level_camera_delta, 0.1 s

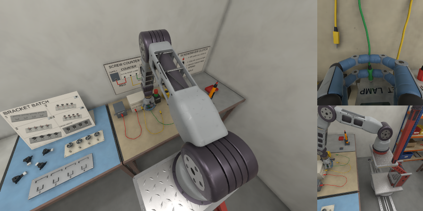R -82 742 610, 1 100 -2, -91 0 -42, 0, tips 19 -7 130, 18 4 130, -18 11 129, -18 -11 129. Base. Head -27 49. Camera 772, 0 75 66, 100 0 0

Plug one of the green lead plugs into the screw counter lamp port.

R497499507500500500500t500517485i500474477m500475482r500525480 B500500500
